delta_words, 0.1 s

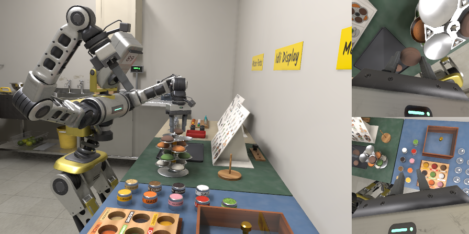R -134 49 757, 55 82 16, 27 0 -96, 32. L 20 273 1217, 0 100 0, -88 0 -47, 51. Base. Camera 441, 1 17 98, 100 -4 0

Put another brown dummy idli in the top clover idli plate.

R right 0 L left 21 up 18 near 39 cw 3 close 6 B500500500
